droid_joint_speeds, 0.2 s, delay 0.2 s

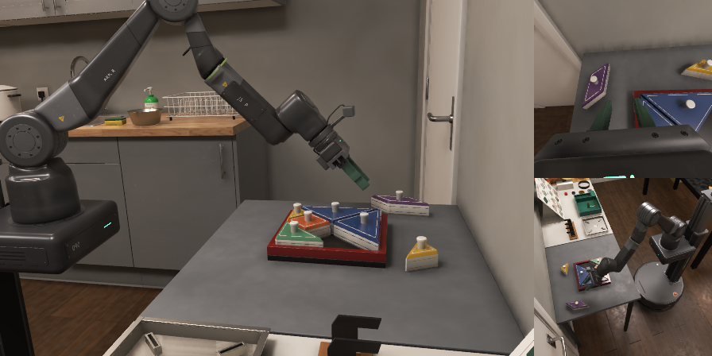R joints -19 57 79 -74 13 -93, 775 170 99, 66 -1 -75, -1 -100 0, 40. Torso joints 482. Base. Camera 770 -895 387, -20 95 -25, 98 19 -5

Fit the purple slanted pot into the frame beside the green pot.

[-0.24, 0.32, -0.51, -0.17, 0.70, 0.67, 0.64, 0.000, 0.000, 0.000, 0.00]
